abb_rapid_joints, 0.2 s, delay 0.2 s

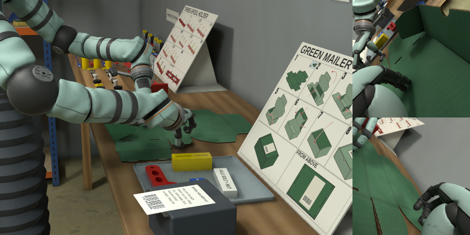R joints 31 42 -46 80 104 -25 -46, 524 -149 17, 28 33 -90, 57 70 43, 31, tips 10 9 91, 14 68 91, 5 36 62. L joints 37 28 -44 85 89 -73 -24, 435 45 13, 2 -2 -100, -11 99 -3, 81, tips 13 8 103, 18 -89 104, 3 -88 105. Torso joints 349. Base. Camera 284 -1376 446, 16 94 -29, 99 -17 0
T_ROB_R: MoveAbsJ [31.4,42.2,-46.0,79.8,103.9,-25.3,-45.7], vmax, fine, tool0;
T_ROB_R: g_MoveTo 30.5;
T_ROB_R: Set_thumb [10.4,9.0,91.2];
T_ROB_R: Set_index [13.5,67.8,91.4];
T_ROB_R: Set_middle [5.2,36.5,62.0];
T_ROB_L: MoveAbsJ [37.0,27.7,-44.4,85.3,89.3,-72.6,-24.0], vmax, fine, tool0;
T_ROB_L: g_MoveTo 80.6;
T_ROB_L: Set_thumb [12.9,8.3,103.0];
T_ROB_L: Set_index [17.8,-89.0,104.3];
T_ROB_L: Set_middle [3.3,-88.1,105.2];
Set_torso [349.0];
Set_base [0.0,0.0,0.0];

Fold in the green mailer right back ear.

T_ROB_R: MoveAbsJ [32.3,42.9,-46.5,84.3,100.5,-21.6,-41.1], vmax, fine, tool0;
T_ROB_R: g_MoveTo 25.0;
T_ROB_R: Set_thumb [18.5,14.0,88.7];
T_ROB_R: Set_index [13.5,68.0,91.4];
T_ROB_R: Set_middle [5.2,36.5,62.2];
T_ROB_L: MoveAbsJ [37.8,26.6,-45.7,82.8,88.6,-73.5,-23.8], vmax, fine, tool0;
T_ROB_L: Set_thumb [14.0,5.4,103.3];
T_ROB_L: Set_middle [4.3,-94.1,106.2];
Set_base [0.0,0.1,0.0];
